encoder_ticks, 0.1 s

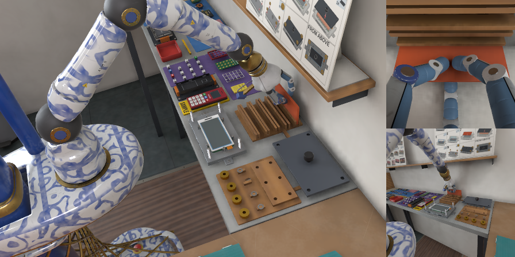R joints 5 41 3 93 -15 17 -43, 686 -40 916, 49 -7 -87, 54 81 24, 12, tips 0 -11 148, 11 5 147, -17 10 148. Torso joints 541. Base. Camera 189 -840 1695, 18 72 -68, 91 -38 -17
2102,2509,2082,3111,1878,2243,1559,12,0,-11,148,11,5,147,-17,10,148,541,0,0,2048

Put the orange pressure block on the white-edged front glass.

2104,2512,2083,3107,1878,2242,1557,0,0,-5,147,5,3,146,-14,9,146,541,0,0,2048
